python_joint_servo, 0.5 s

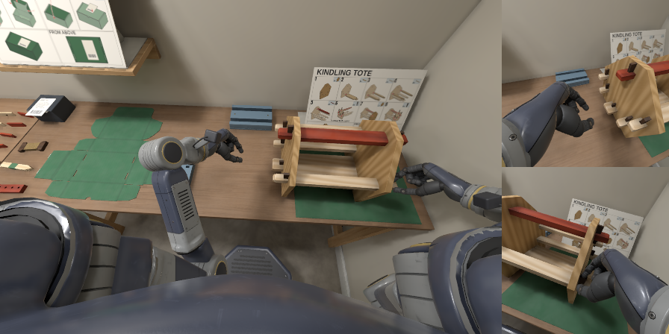R joints 95 25 -34 104 69 -104 -23, 343 -406 1052, 13 45 -88, 99 -1 14, 6, tips 15 31 125, 15 62 125, 6 44 74, -10 40 66, -21 39 59. L joints 104 -19 -100 128 16 -94 10, 405 57 1071, 0 -60 -80, -100 0 0, 8, tips 15 -30 124, 15 -63 125, 6 -44 74, -10 -40 66, -21 -39 59. Torso joints 690. Base. Head 4 60. Camera 97 4 1534, 50 3 -87, 6 -100 0
right.servo_j([1.663, 0.432, -0.600, 1.811, 1.209, -1.808, -0.410])
right.gripper.move(0.006)
right.move_thumb(0.015, 0.031, 0.125)
right.move_index(0.015, 0.062, 0.125)
right.move_middle(0.006, 0.044, 0.074)
right.move_ring(-0.010, 0.040, 0.066)
right.move_little(-0.021, 0.039, 0.059)
left.servo_j([1.810, -0.331, -1.743, 2.235, 0.287, -1.648, 0.180])
left.gripper.move(0.008)
left.move_thumb(0.015, -0.030, 0.124)
left.move_index(0.015, -0.063, 0.125)
left.move_middle(0.006, -0.044, 0.074)
left.move_ring(-0.010, -0.040, 0.066)
left.move_little(-0.021, -0.039, 0.059)
torso.move(0.690)
base.move(0.000, 0.000, 0.000)
head.move(0.061, 1.048)

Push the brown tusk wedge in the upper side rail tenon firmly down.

right.servo_j([1.661, 0.429, -0.604, 1.805, 1.199, -1.808, -0.412])
right.gripper.move(0.007)
right.move_thumb(0.015, 0.032, 0.125)
right.move_index(0.015, 0.064, 0.125)
left.servo_j([1.813, -0.335, -1.748, 2.234, 0.283, -1.649, 0.179])
left.move_thumb(0.015, -0.031, 0.124)
left.move_ring(-0.010, -0.040, 0.065)
head.move(0.058, 1.047)
